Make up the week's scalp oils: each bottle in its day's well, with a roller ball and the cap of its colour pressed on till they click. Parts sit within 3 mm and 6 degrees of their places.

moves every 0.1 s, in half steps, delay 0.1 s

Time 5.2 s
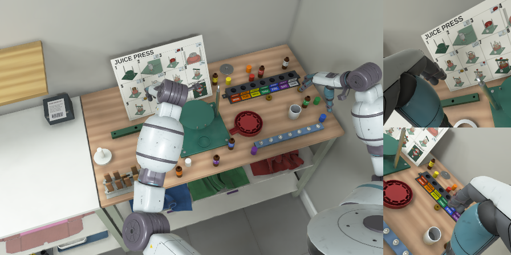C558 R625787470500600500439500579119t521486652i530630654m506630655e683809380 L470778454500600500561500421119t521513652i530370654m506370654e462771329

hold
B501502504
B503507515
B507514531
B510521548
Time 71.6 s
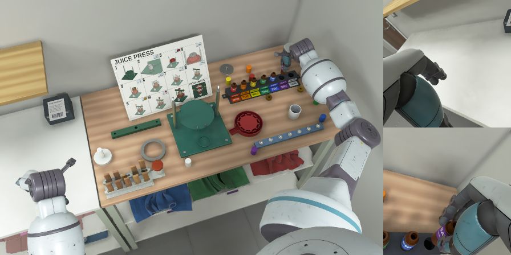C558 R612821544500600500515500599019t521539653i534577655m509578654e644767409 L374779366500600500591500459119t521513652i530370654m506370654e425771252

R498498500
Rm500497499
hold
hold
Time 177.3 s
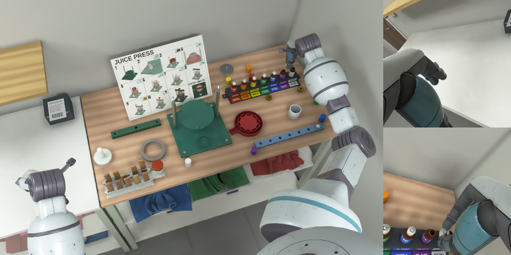C558 R612811542500600499512501599003t521541653i524573655m509555579e641773408 L374779366500600500591500459119t521514652i530370654m506370654e425771252

R496522518
R500516504
R500508500
hold
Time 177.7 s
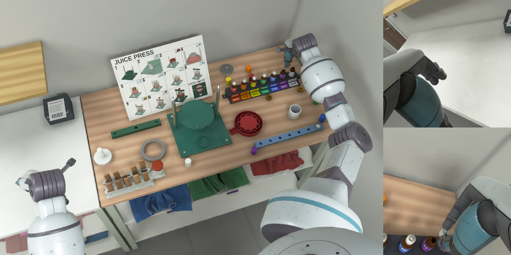C558 R612814544500600500512500599003t521541653i524573655m509555579e639772409 L374779365500600500591500459119t521514652i530370654m506370654e426771252

hold
hold
R502514502
R504528504
R504540502
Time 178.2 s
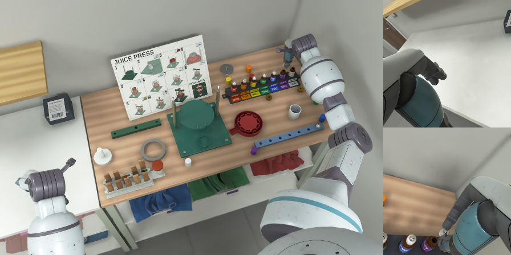C558 R612815544500600500512500599003t521541653i524573655m509555579e639773409 L374778365500600501591500459119t521514652i530370654m506370654e425771252

R502538502
R500530500
R500522500
R500516500
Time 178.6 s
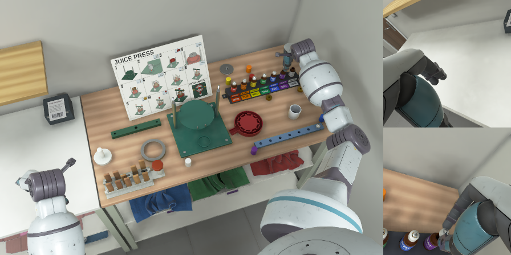C558 R612822545500600500512500599003t521541653i524573655m509555579e638775408 L374778366500600500591500459119t521514652i530370654m506370654e425771252

R500512500
R500510500
R500510500
R500506500t503512497i502488497
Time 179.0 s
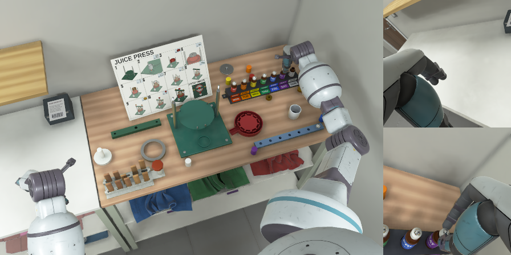C558 R612825545500600500512500599003t521541653i524573655m509555579e638776408 L374778365500600500591500459119t521514652i530370654m506370654e425771252

hold
hold
hold
R500504500t502515495i502485494m500500501
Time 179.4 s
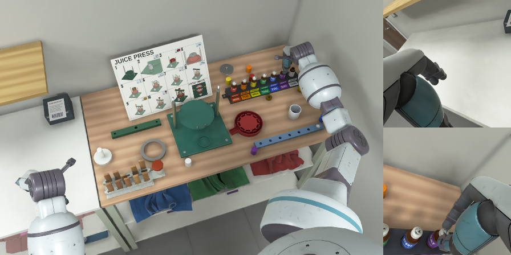C558 R612825545500600500512500599003t522541653i524573656m509555579e638776408 L374778365500600500591500459119t521514652i530370654m506370654e425771252

R500508500t504526491i505474489m500500502
R500512500t505536485i507465483m500500501
R500516500
R500522500t508535485i501465482m500500499
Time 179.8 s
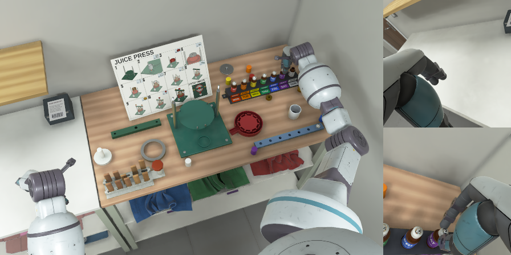C558 R612826545500600500512500599001t518543652i528572655m509555580e637777408 L374778365500600501591500459119t521514652i530370654m506370654e426771252

R502528500t511535485i505466483
R504532500t512535485
R504534500t509534486i506465483
hold
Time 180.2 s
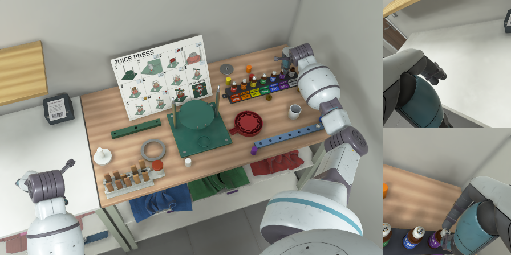C558 R612827545500600501511499599001t516543652i525572655m509555579e637777408 L374778365500600501591500459119t521514652i530370654m506370654e426771252

hold
hold
hold
hold
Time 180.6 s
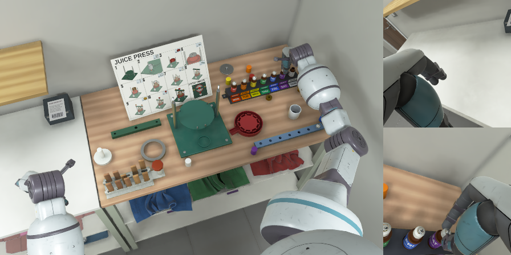C558 R611827545500600501511499599000t515543652i525572655m509555579e637777408 L374779365500600501591500459119t521514652i530370654m506370654e426771252

R506516500t509528490i505470487m500501499
R506498500t509524492i504475490
R504488500t508520493i503478491
R500480500t508518494i501480492
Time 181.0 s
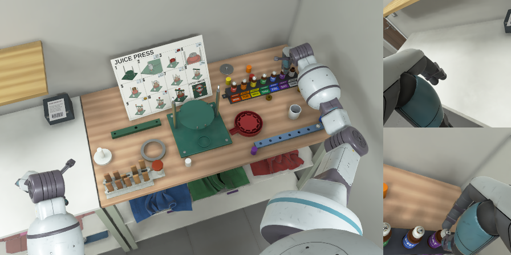C558 R612826545500600500512500599000t515543652i530571655m509556578e637777408 L374779365500600500591500459119t521514652i530370654m506370654e425771252

R498480498t508516495i497483493
Rt508516496i501484494
Ri503486495
R502500502t505516496i502486495
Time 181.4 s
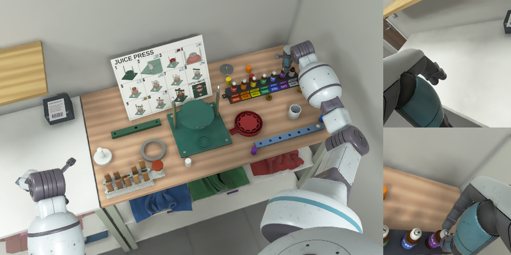C558 R612823545500600500512500599003t517540653i524571655m509556578e638776408 L374778365500600501591500459119t521514652i530370654m506370654e425771252

Ri502487496
hold
Rt504515496
hold
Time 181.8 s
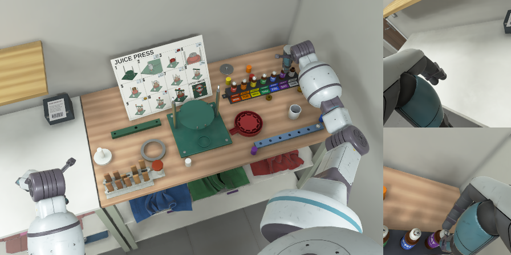C558 R612824545500600500512500599003t518541653i524572655m509556578e638776408 L374778366500600500591500459119t521514652i530370654m506370654e425771252

R500504500
R500514500t503515496
R500522500t502509498i502492497
Rt500502500i500499500
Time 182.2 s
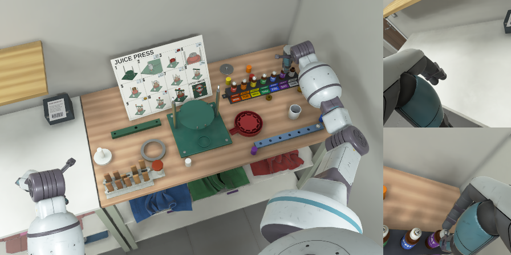C558 R612824545500600500512500599003t517540653i524572655m509556578e638776408 L374778365500600501591500459119t521514652i530370654m506370654e425771252

Rt501500500i500501500
Rt500499500
Ri500501500
Rt501499500
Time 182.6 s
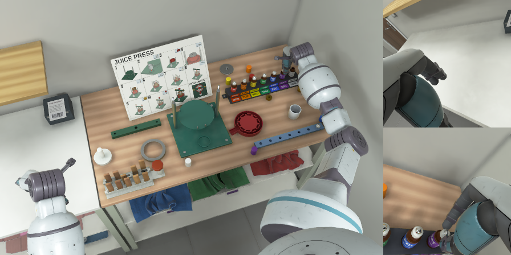C558 R612826545500600500512500599006t517539653i524574655m509556578e637777408 L374778365500600501591500459119t521514652i530370654m506370654e425771252

Rt501496500i499504500
R500502500t502493500i498509499m500500502
Rt503495500m500497506
Rt503498500i499504500m500498510
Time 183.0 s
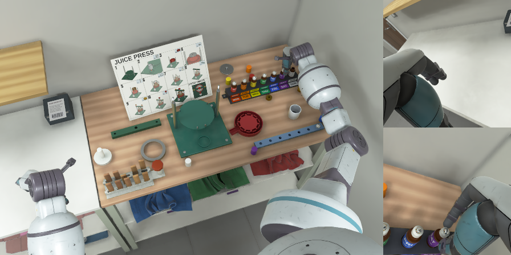C558 R612827545500600500512500599015t519533653i523581655m509555581e637777408 L374778365500600500591500459119t521514652i530370654m506370654e425771252

Rt502502500m500497508
Ri500499500m500501508
R500494500t501500500i500501500e506492502
R500482500i500501500m500500503
